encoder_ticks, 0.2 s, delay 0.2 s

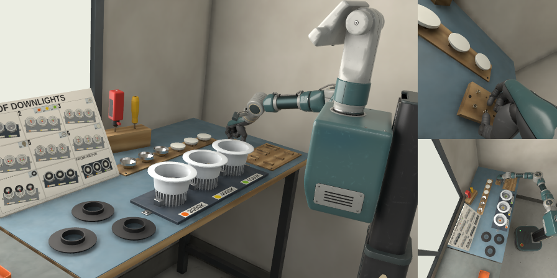R joints 59 85 -74 71 69 -42 24, 485 -666 13, -7 -14 -99, 88 -47 0, 7, tips 17 31 106, 18 63 108, 7 43 74, -10 41 66, -21 39 60. Torso joints 642. Base. Camera 2 1110 664, 30 -89 -33, -93 -35 9
2714,3016,1204,2859,2834,1575,2316,7,17,31,106,18,63,108,7,43,74,-10,41,66,-21,39,60,642,0,0,2048

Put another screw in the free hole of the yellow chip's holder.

2713,3015,1204,2859,2832,1577,2318,0,17,36,106,18,58,108,6,43,73,-10,41,66,-21,39,60,642,0,0,2048
